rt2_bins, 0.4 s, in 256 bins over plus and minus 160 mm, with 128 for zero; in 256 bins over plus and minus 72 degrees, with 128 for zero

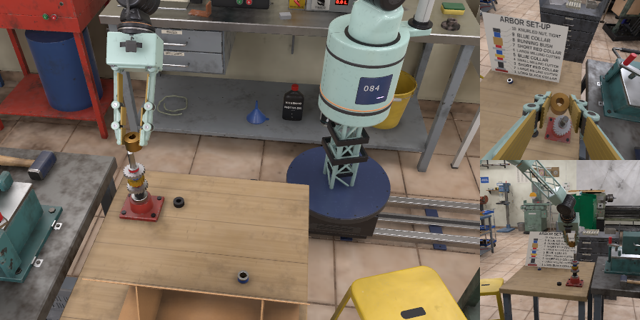R 545 -837 292, 63 -16 -76, -24 -97 0, 41. Base. Camera 1429 -724 994, -73 13 -68, 17 99 0

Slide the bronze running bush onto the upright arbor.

0 118 121 124 128 128 128 210 128 128 128
